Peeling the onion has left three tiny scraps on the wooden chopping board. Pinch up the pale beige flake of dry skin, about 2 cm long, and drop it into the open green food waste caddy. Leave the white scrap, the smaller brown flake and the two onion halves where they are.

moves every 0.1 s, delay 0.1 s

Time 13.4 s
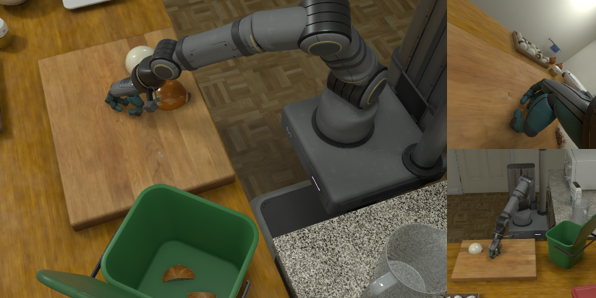C556 R443721430494600494405496531006t515526590i515553591m505536562e541642415

hold
Ri500498500m500500497
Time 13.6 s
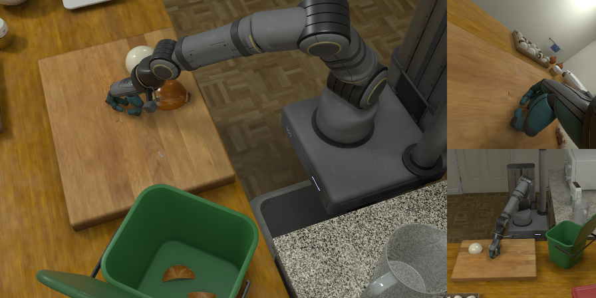C556 R442721430495600495405497531003t515528589i515550590m505536560e540642415

Rt500501500m500500497
Rt500501500
Rt500502500i500498500m500500497
hold
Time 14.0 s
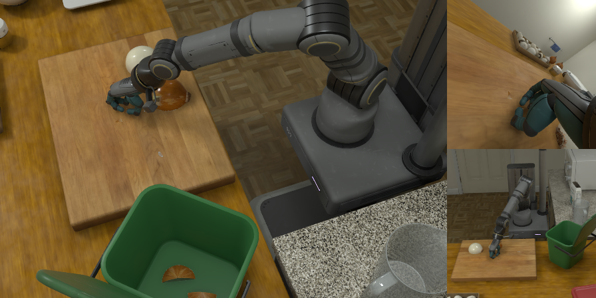C556 R442721430495600495405497531000t515529589i515549590m505536556e540642415

R500500500t500502500i500498500m500501498
Rt500502500i500498500
hold
Rt500502500i500498500
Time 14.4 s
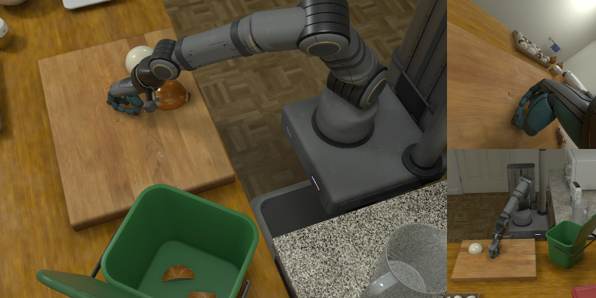C556 R442721430495600495405497531000t515531589i516547590m505537554e540642415

hold
Rt500502500i500498500
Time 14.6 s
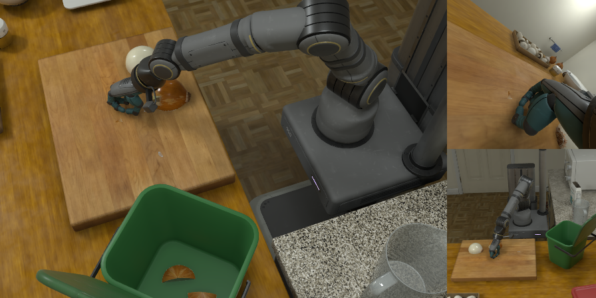C556 R442721430495600495405497531000t515532589i516546590m505537554e540642415

hold
Rt500502500i500498500
hold
R500499500
R500498500t500502499i500498499
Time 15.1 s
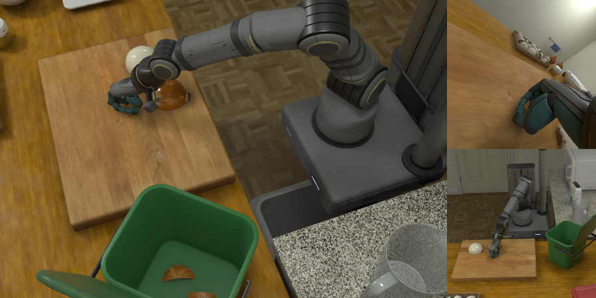C556 R442721430495600495405497531000t515534589i516544590m505537554e540642415

hold
R499497501
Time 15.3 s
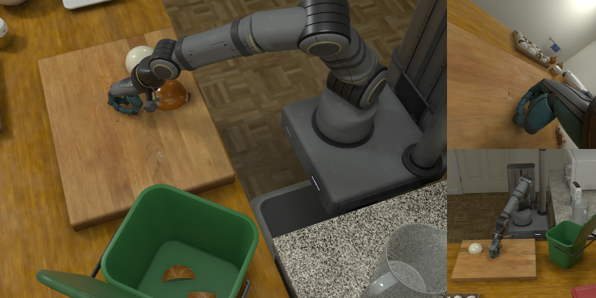C556 R443721430495600495405497531000t515534589i516544591m505537554e541642415

R499496501
R499495501
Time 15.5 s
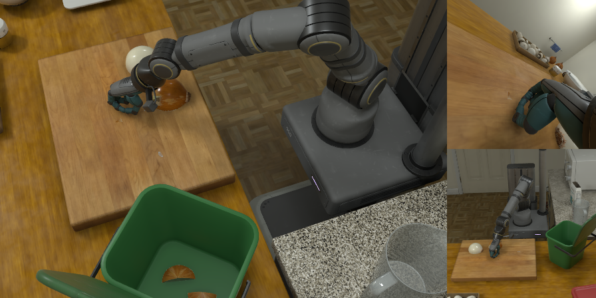C556 R442720430495600495405497531000t515534589i516544590m505537554e541642415

R500493500
R500491500
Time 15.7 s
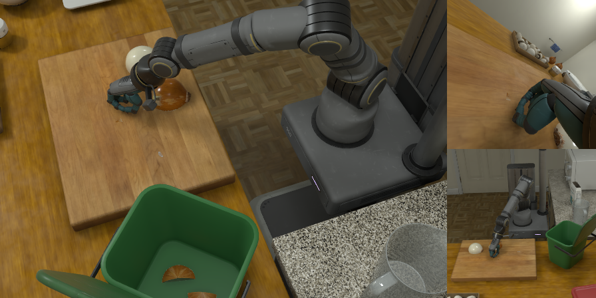C556 R442719430495600495405497531000t515534589i516544590m505537554e541642415

R500490500
R500489500
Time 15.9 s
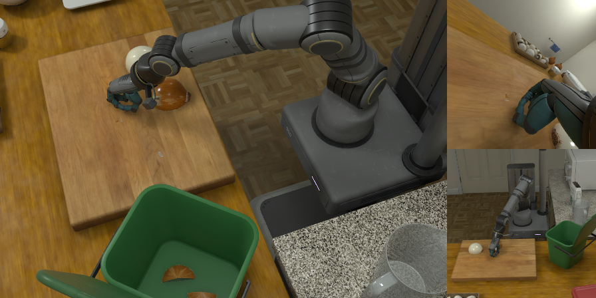C556 R442718430495600495405497531000t515534589i516544590m505537554e541641415

R499489500
R499489500
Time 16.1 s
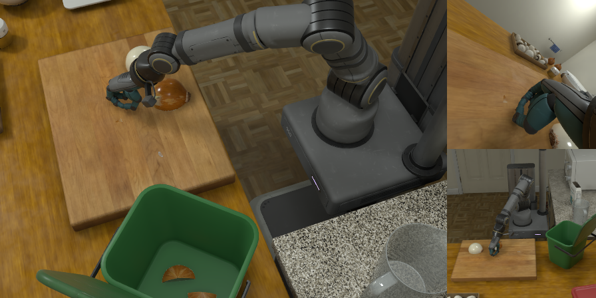C556 R442716430495600495405497531000t515534589i516544590m505537554e542641415

R500492500
R500495501
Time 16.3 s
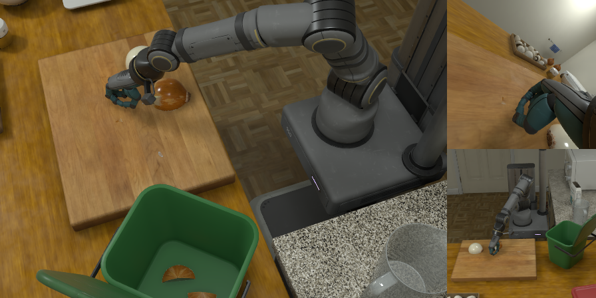C556 R442714430495600495405497531000t515534589i516544590m505537554e543641415

hold
hold
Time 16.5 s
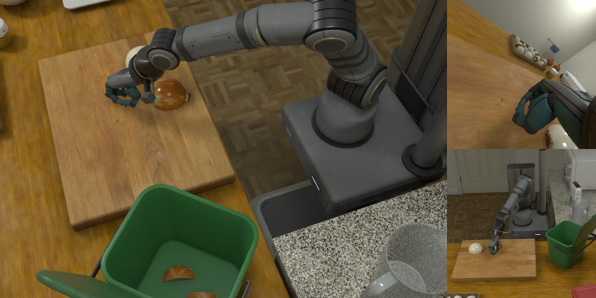C556 R442714430495600495405497531000t515534589i516544590m505537554e543640415

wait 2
R506493490501499497500
R513485479503498495500
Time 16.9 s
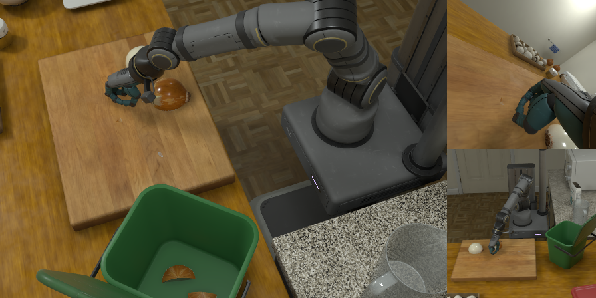C556 R442714430495600495405497531000t515534589i516544590m505537554e543640415

R520475465504496493500e521496487
R523469457505495492500
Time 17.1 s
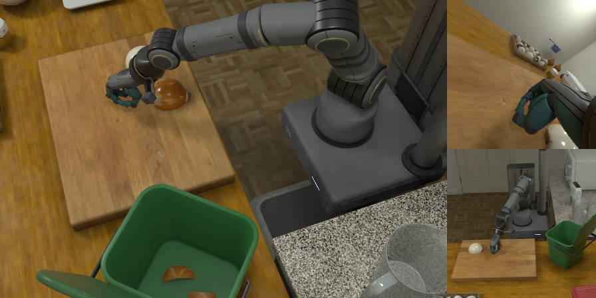C556 R444712427497600495405499530000t515534589i516544590m505537554e545640415

R524463451504493493500
R524460448504492493500
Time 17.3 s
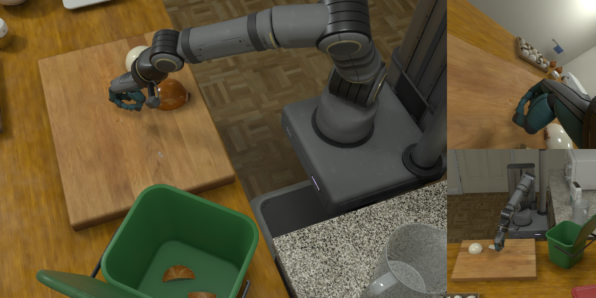C556 R448707421501600498404502528000t515534589i516544590m505537554e549639412

R523458446502491495500
R522458445501490496500
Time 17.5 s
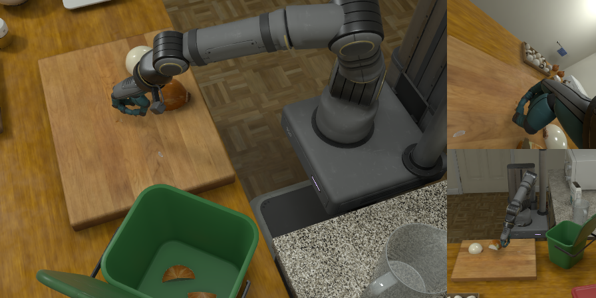C556 R452701412505600501403505524000t515534589i516544590m505537554e553638412

R522458445500489497500
R522459445499488497500
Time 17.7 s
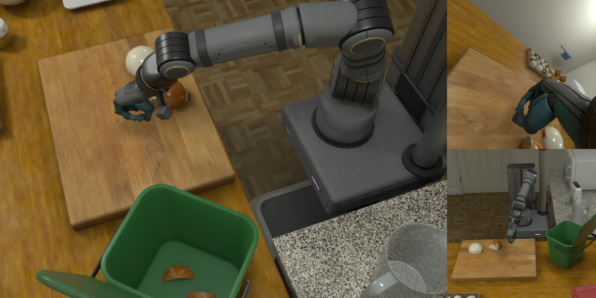C556 R456694403507600502402507518000t515534589i516544590m505537554e556637412

R523460445498488496500
R523462444498487495500
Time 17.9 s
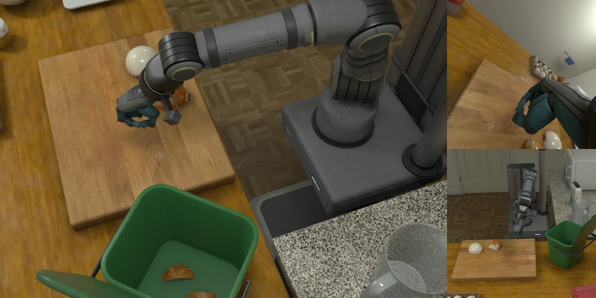C556 R460687394509600503401508512000t515534589i516544590m505537554e558636413

R525465443497487493500
R526469441497486491500
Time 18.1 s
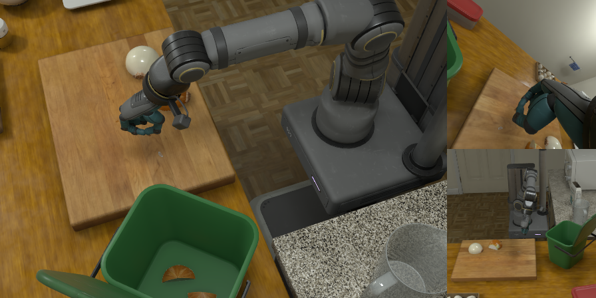C556 R464680385511599502401511505000t515534589i516544590m505537554e559636412

R527475439497486488500
R528481438497487486500
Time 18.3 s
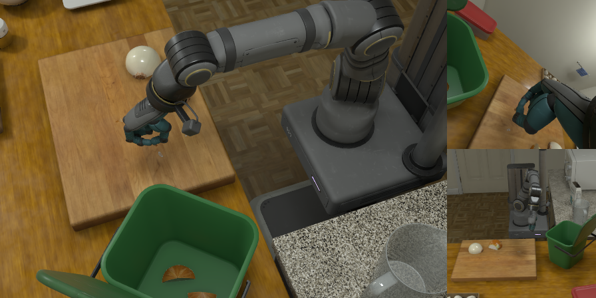C556 R469675375515599502401515497000t515534589i516544590m505537554e558637410

R528492438496488483500t500502500
R528502439496488481500
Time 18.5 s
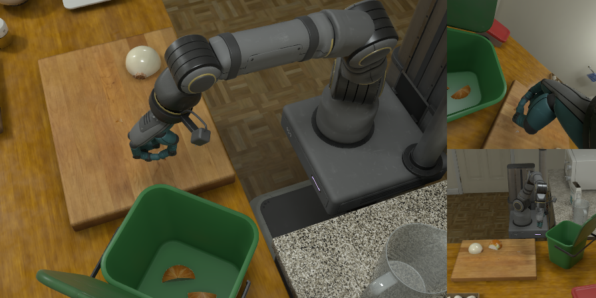C556 R474671365522598502403522489000t515534589i516544590m505537554e555640406

R525517444496489480500
R520529450497490480500
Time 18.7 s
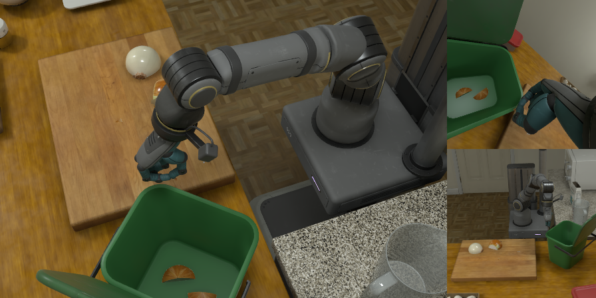C556 R479670355531595502407531482000t515534589i516544590m505537554e550644401

R515540459497492481500i500497499
R510545467498494483500
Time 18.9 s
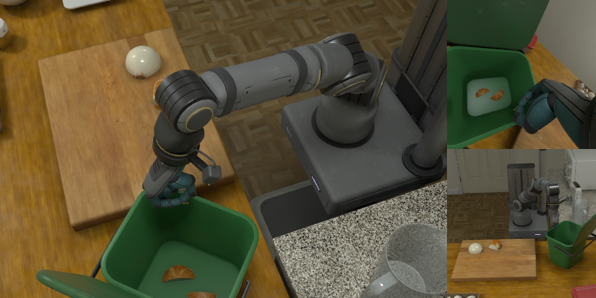C556 R484674346542591503412541476000t515534590i516544591m505537554e545649397

R506548476498495485500t500502499
R503547482498496487500
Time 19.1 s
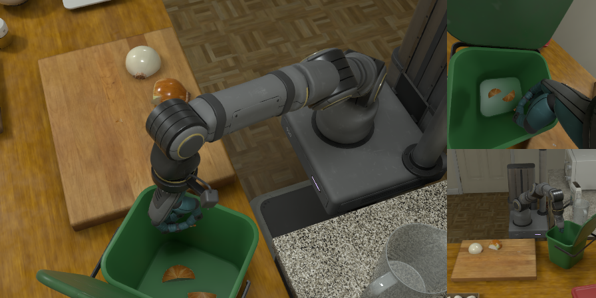C556 R486681340551586504418550472000t515534590i516544591m505537554e540654395

R501546487498497490500
R501543491498498492500e498512491
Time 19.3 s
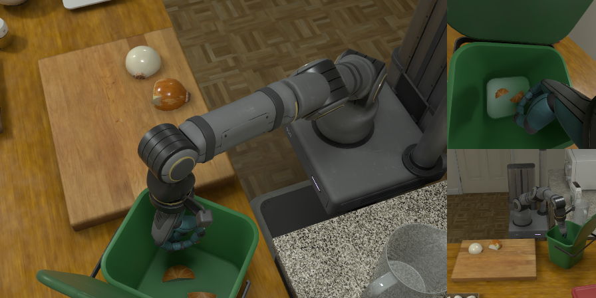C556 R487689336557582505423556470000t515534590i516544591m505537554e538658393

R501540494499499495500
R500536496499499497500
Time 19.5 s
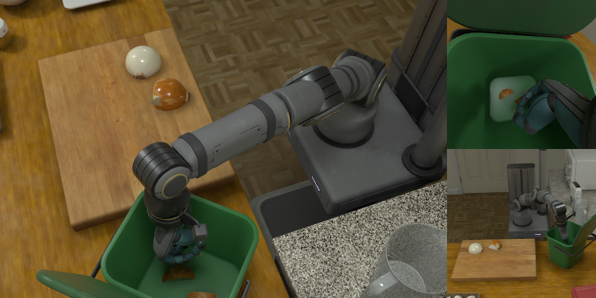C556 R488696334561579505426560468000t515534590i516544591m505537554e537660391

R500532497
R500529499500500499500
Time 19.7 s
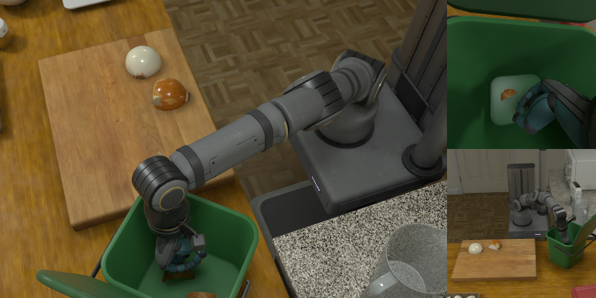C556 R488703333563577505428561468000t515534590i516544591m505537554e537662390

R500526500t500497500i500503500m500500502
R500524500t499489502i498512501m500500504
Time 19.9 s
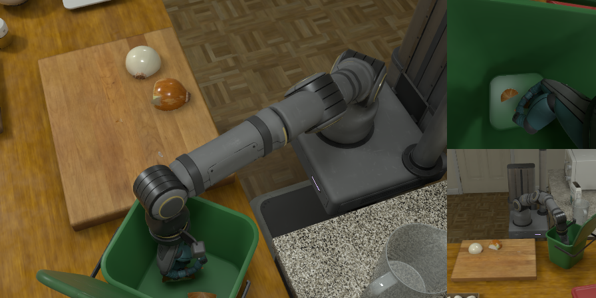C556 R488708333564577505428562467000t515534590i516544591m505537554e538662389

R500524500t499483501i498517501m500498505
R500522501t499486500i498516501m500500506
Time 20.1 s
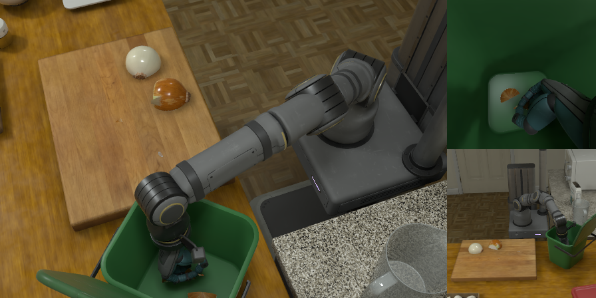C556 R488712332564577506428562468000t515531590i516548591m505537556e538662389

R500515501t499490500i499509500
R500508501t499495500m500501503
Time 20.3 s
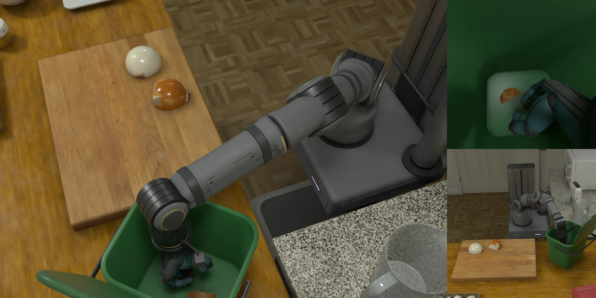C556 R488716332564577506428562468015t514520591i514559592m505536560e539663388

hold
hold
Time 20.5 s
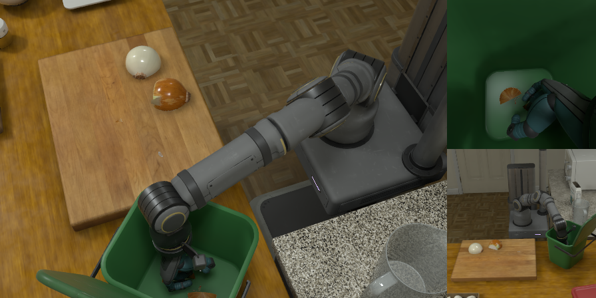C556 R488718332564577506428562468021t513516591i514563592m505537562e539663388

hold
hold
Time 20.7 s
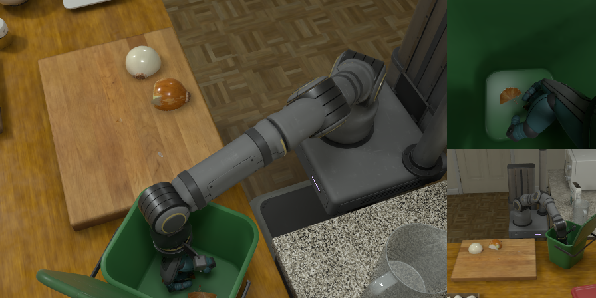C556 R488718332564577506428562468022t513515591i514563592m505537562e539663388

hold
hold
R499498502
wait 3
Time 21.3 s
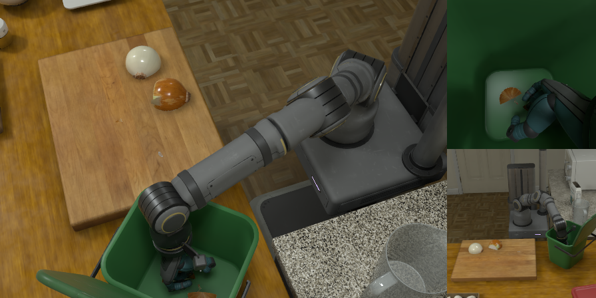C556 R488718333564577506428562468022t513515591i514563592m505537562e539663388

hold
R500491501
R499482501
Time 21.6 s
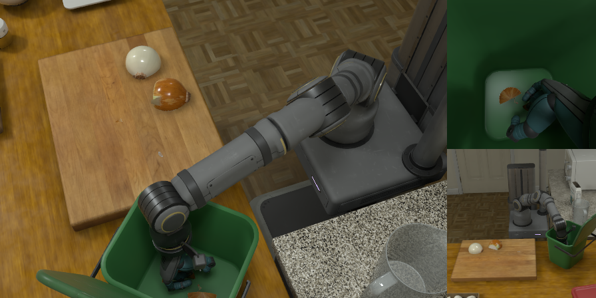C556 R488718333564577506428562468022t513515591i514563592m505537562e539663388

R499469502
R499460503500500501500
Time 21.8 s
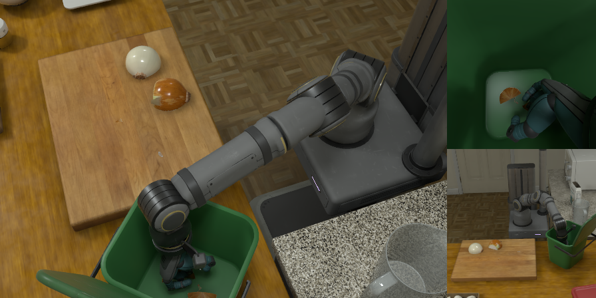C556 R488716333564577506428562468022t513515591i514563592m505537562e539662388

R499452505500500502500
R499447507500501503500t500498500i500503500
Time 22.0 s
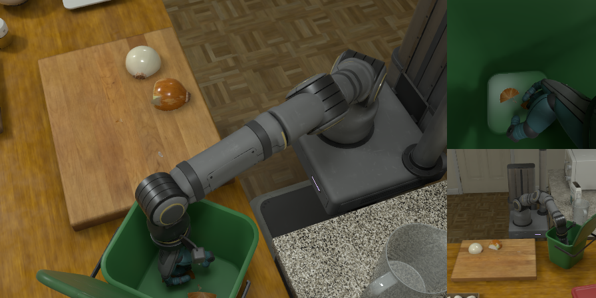C556 R488710333563577505428561468022t513515591i514563592m505537562e538662389

R498443510500502506500t499493501i499508501
R497441514501503509500t499488507i499513508
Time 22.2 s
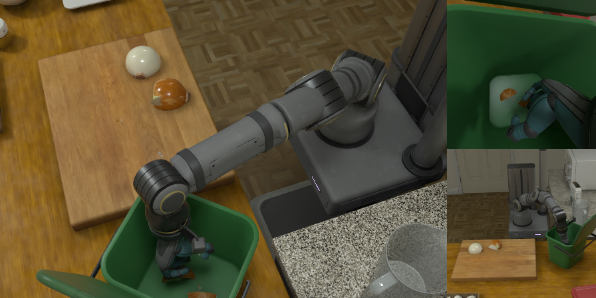C556 R488702334562578505427560468022t513515591i514563592m505537562e538661391

R497441519501504512500t500486511i499516513
R495443525502505514500t500483511i500516510
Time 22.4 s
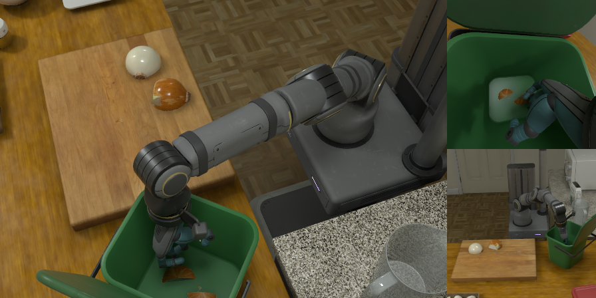C556 R487692335559581504424557469032t513509593i513571595m505537562e538659392

R491449532502506516500t503485506i501511504
R487456539502507517500t501490501i501506499e526472514
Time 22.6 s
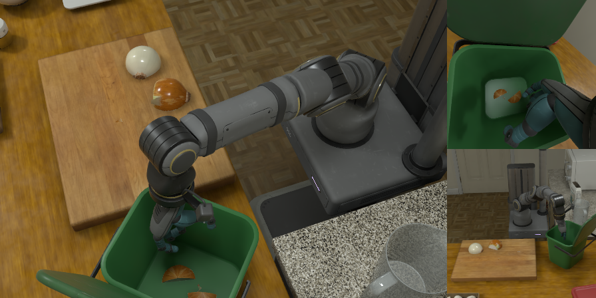C556 R486683339552585504419551471048t513499602i512583604m505537562e540655394

R485463545502508517500t499496499
R485468550503509517500
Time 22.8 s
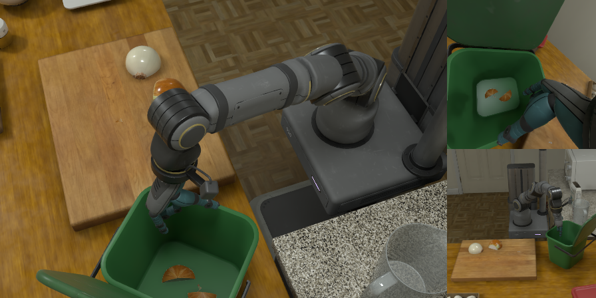C556 R484675344544590503413543475059t514491604i513588604m505537562e543650397

R488472553503509516500t499499500
R492476554503510515500i500503499
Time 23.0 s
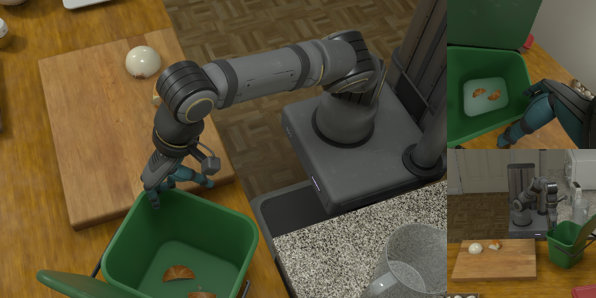C556 R481670352535594501408535480059t513490603i513586605m505537562e549646400

R496481552503510514500
R500485548503511512500
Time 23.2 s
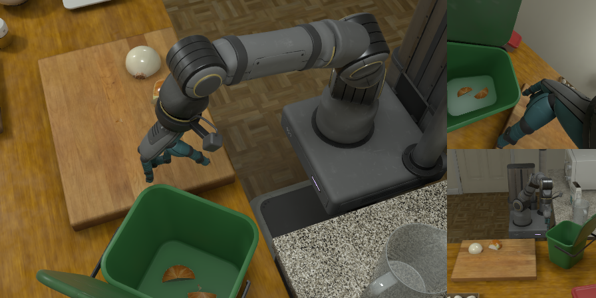C556 R479666361527596501405526486060t513489603i513586605m505537562e554641405

R502490541503510510500
R502493532503509507500
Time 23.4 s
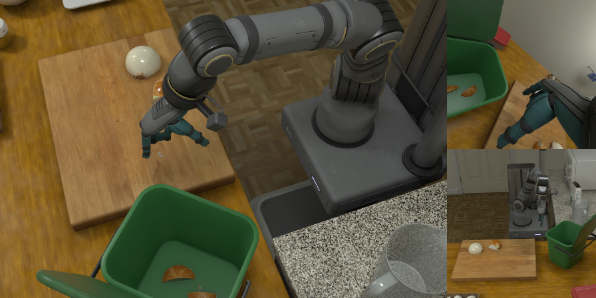C556 R479662371518598501402518494061t513489603i513588604m505537562e561636414

R501496520
R500498510501503502500
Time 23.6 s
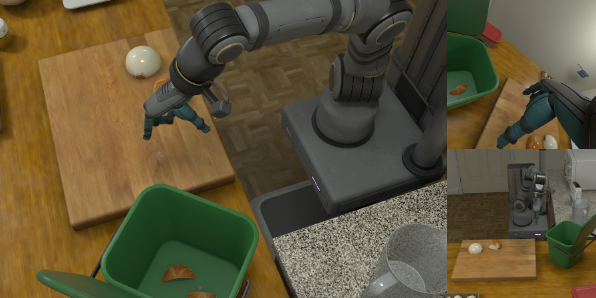C556 R479661375515599501401515498061t513489603i513588604m505537562e562635416

hold
hold
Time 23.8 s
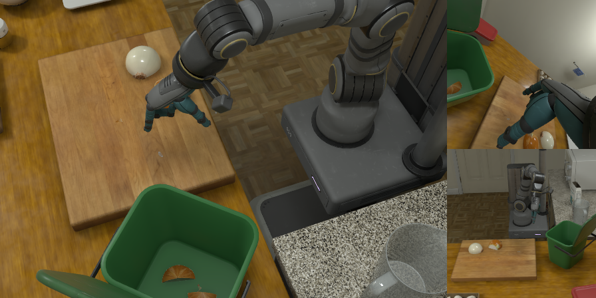C556 R479661377513599502401513500061t513489603i513588604m505537562e563634419

hold
hold
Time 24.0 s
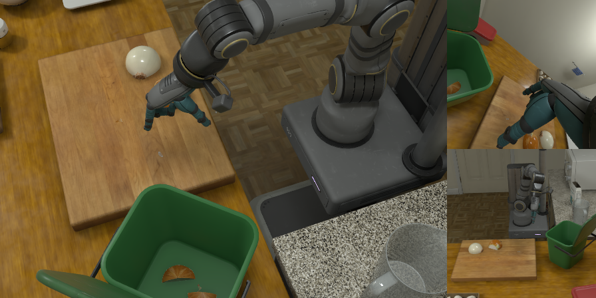C556 R479661377513599502401513500061t513489603i513588604m505537562e563634419

hold
hold
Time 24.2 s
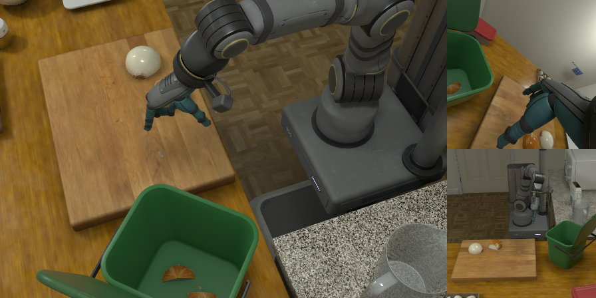C556 R479661377513599502401513500061t513489603i513588604m505537562e563634419

hold
hold
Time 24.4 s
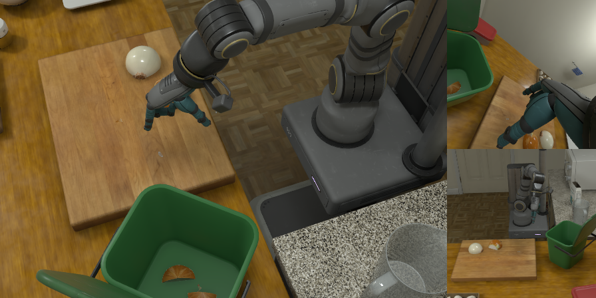C556 R479661377513599502401513500061t513489603i513588604m505537562e563634419

hold
hold
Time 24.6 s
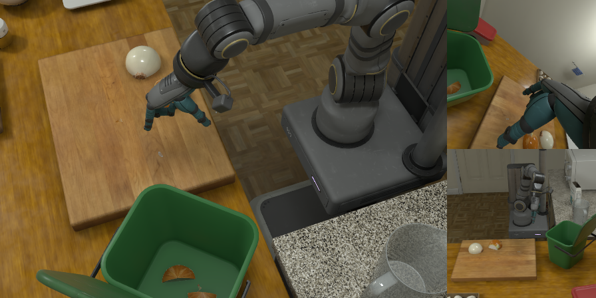C556 R479661377513599502401513500061t513489603i513588604m505537562e563634419

done
